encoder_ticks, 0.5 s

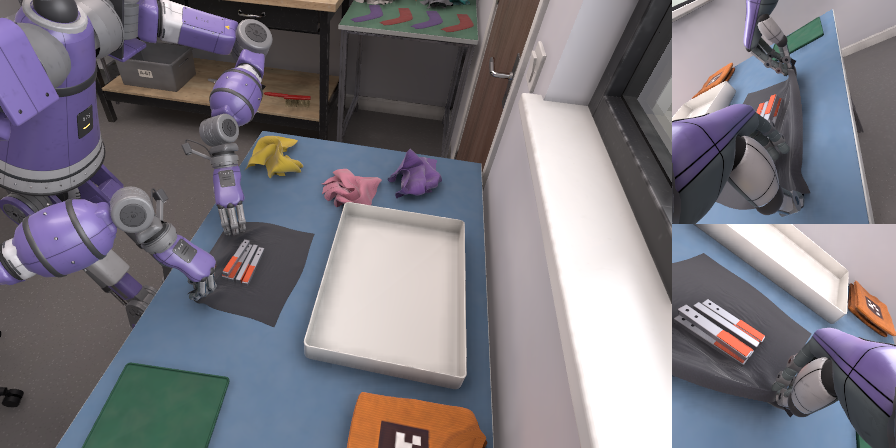R joints 31 55 -26 128 31 -78 46, 403 -237 45, -14 0 -99, 99 0 -14, 0, tips 14 46 122, 22 55 126, 3 54 126, -13 47 122. L joints 96 35 -109 119 31 -42 48, 375 -26 25, 1 -3 -100, -50 87 -3, 50, tips 15 -14 124, 22 -79 125, 4 -80 125, -13 -80 122. Torso joints 432. Base. Camera 790 -712 762, -15 71 -69, 97 24 3
2404,2671,1755,3506,2401,1162,2571,0,14,46,122,22,55,126,3,54,126,-13,47,122,3139,2449,808,3406,2396,1567,2593,50,15,-14,124,22,-79,125,4,-80,125,-13,-80,122,432,0,0,2048

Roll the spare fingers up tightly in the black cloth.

2404,2671,1755,3505,2401,1161,2570,0,16,55,119,20,43,122,4,48,123,-13,47,122,3117,2446,809,3392,2371,1573,2594,50,15,-14,124,21,-79,125,4,-80,125,-13,-80,122,432,0,0,2048
